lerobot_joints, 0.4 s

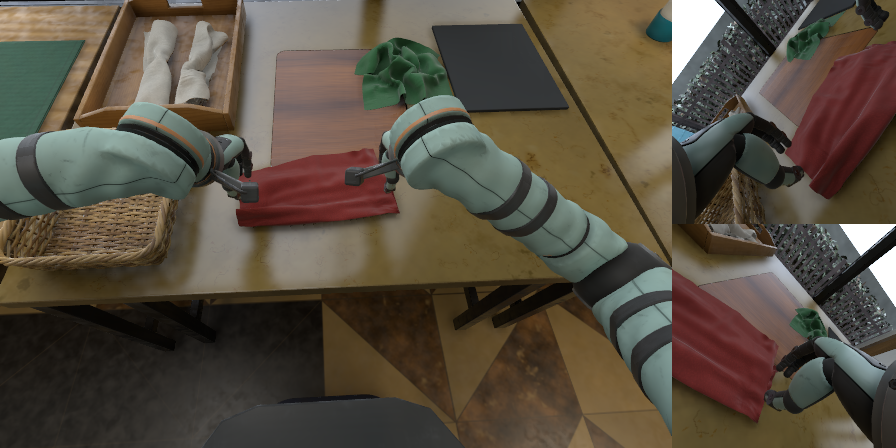R joints 55 34 -36 120 72 -132 110, 519 -107 64, -1 1 -100, 100 -5 -1, 29, tips 13 19 104, 18 60 105, 3 62 105. L joints 74 59 -61 125 72 -97 103, 513 122 68, 0 1 -100, -99 15 0, 29, tips 13 -19 104, 18 -60 105, 3 -62 105. Torso joints 144. Base. Head -3 46. Camera 206 -4 484, 48 -4 -88, -5 -100 1
{"right_j1.pos": 54.6, "right_j2.pos": 34.3, "right_j3.pos": -35.8, "right_j4.pos": 120.4, "right_j5.pos": 71.6, "right_j6.pos": -132.4, "right_j7.pos": 109.6, "right_grip.pos": 36, "right_thumb_x.pos": 12.8, "right_thumb_y.pos": 18.9, "right_thumb_z.pos": 103.7, "right_index_x.pos": 17.9, "right_index_y.pos": 59.9, "right_index_z.pos": 105.0, "right_middle_x.pos": 3.0, "right_middle_y.pos": 61.7, "right_middle_z.pos": 104.7, "left_j1.pos": 73.8, "left_j2.pos": 58.6, "left_j3.pos": -61.4, "left_j4.pos": 124.8, "left_j5.pos": 71.7, "left_j6.pos": -97.0, "left_j7.pos": 103.3, "left_grip.pos": 36, "left_thumb_x.pos": 12.8, "left_thumb_y.pos": -19.1, "left_thumb_z.pos": 103.9, "left_index_x.pos": 18.0, "left_index_y.pos": -60.1, "left_index_z.pos": 105.0, "left_middle_x.pos": 3.3, "left_middle_y.pos": -61.5, "left_middle_z.pos": 105.0, "t1.pos": 144.0, "forward.pos": 0.0, "left.pos": 0.0, "turn_left.pos": 0.0, "pan.pos": -3.0, "tilt.pos": 45.9}

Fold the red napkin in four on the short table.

{"right_j1.pos": 58.1, "right_j2.pos": 31.1, "right_j3.pos": -36.1, "right_j4.pos": 114.0, "right_j5.pos": 71.4, "right_j6.pos": -136.2, "right_j7.pos": 115.1, "right_grip.pos": 32, "right_thumb_x.pos": 12.8, "right_thumb_y.pos": 19.7, "right_thumb_z.pos": 103.5, "right_index_x.pos": 17.9, "right_index_y.pos": 58.8, "right_index_z.pos": 105.0, "right_middle_x.pos": 3.0, "right_middle_y.pos": 60.6, "right_middle_z.pos": 104.7, "left_j1.pos": 71.4, "left_j2.pos": 64.9, "left_j3.pos": -56.6, "left_j4.pos": 121.6, "left_j5.pos": 75.1, "left_j6.pos": -78.1, "left_j7.pos": 72.5, "left_grip.pos": 31, "left_thumb_x.pos": 12.8, "left_thumb_y.pos": -20.6, "left_thumb_z.pos": 104.5, "left_index_x.pos": 18.0, "left_index_y.pos": -59.0, "left_index_z.pos": 105.6, "left_middle_x.pos": 3.3, "left_middle_y.pos": -59.1, "left_middle_z.pos": 105.1, "t1.pos": 144.0, "forward.pos": -0.1, "left.pos": 0.0, "turn_left.pos": 0.0, "pan.pos": -2.9, "tilt.pos": 45.9}
